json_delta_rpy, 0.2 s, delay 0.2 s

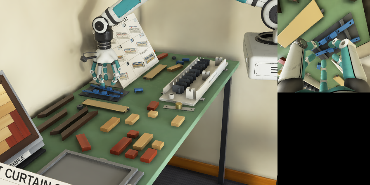R 735 -76 79, -1 -1 -100, -24 -97 1, 54, tips 0 -35 147, 33 -11 146, 20 28 146, -21 28 147, -33 -11 146. Base. Camera 283 1420 688, 19 -90 -40, -98 -19 -3

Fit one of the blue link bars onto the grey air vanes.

{"arm": {"position": {"x": 1.0, "y": 0.6, "z": -5.3}, "grip": 0.35}}
